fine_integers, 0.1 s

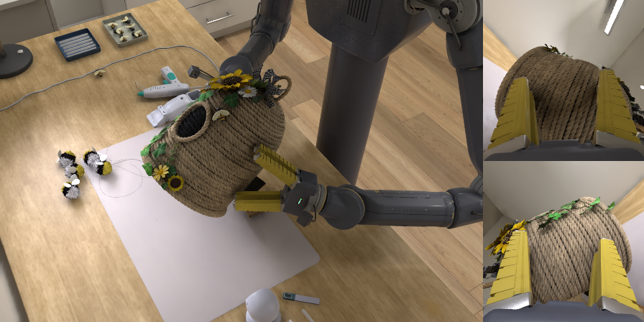R 439 -108 222, 86 45 23, 33 -14 -93, 109. L 497 92 218, 63 -72 30, -36 8 93, 109. Camera 1000 628 1089, -45 -49 -75, -74 68 0
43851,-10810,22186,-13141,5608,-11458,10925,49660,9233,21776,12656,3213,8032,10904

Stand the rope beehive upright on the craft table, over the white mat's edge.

45226,-10165,24186,-13379,5947,-11178,10876,50495,7661,23976,13120,3466,7830,10938
